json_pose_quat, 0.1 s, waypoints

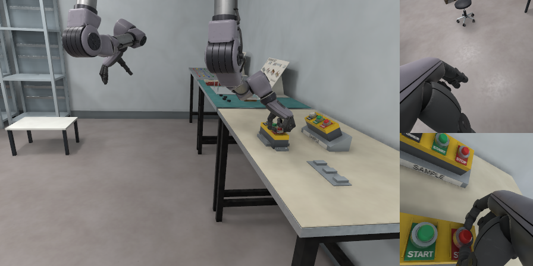R 294 -408 861, 2 1 -100, 5 -100 -1, 13, tips 14 26 108, 22 64 109, 5 43 66, -12 41 58, -27 38 53. L 250 345 1023, 40 -8 -92, 49 -82 28, 96, tips 15 12 123, 26 -105 124, 5 -106 125, -16 -106 122, -40 -102 103. Base. Camera -776 -497 1211, 87 36 -34, 39 -92 4
{"right": {"position": [0.294, -0.408, 0.861], "rotation": [0.004, -1.000, -0.026, -0.009], "gripper": 0.013, "thumb": [0.014, 0.026, 0.108], "index": [0.022, 0.064, 0.109], "middle": [0.005, 0.043, 0.066], "ring": [-0.012, 0.041, 0.058], "little": [-0.027, 0.038, 0.053]}, "left": {"position": [0.250, 0.345, 1.023], "rotation": [0.096, 0.938, 0.280, 0.182], "gripper": 0.096, "thumb": [0.015, 0.012, 0.123], "index": [0.026, -0.105, 0.124], "middle": [0.005, -0.106, 0.125], "ring": [-0.016, -0.106, 0.122], "little": [-0.040, -0.102, 0.103]}, "base": [0.000, 0.000, 0.000]}

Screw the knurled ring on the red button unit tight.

{"right": {"position": [0.295, -0.404, 0.861], "rotation": [0.000, -0.946, 0.323, -0.005], "gripper": 0.000, "thumb": [0.017, 0.034, 0.105], "index": [0.022, 0.057, 0.106], "middle": [0.005, 0.044, 0.063], "ring": [-0.012, 0.042, 0.056], "little": [-0.027, 0.039, 0.052]}, "left": {"position": [0.251, 0.345, 1.023]}, "base": [0.000, 0.001, 0.000]}
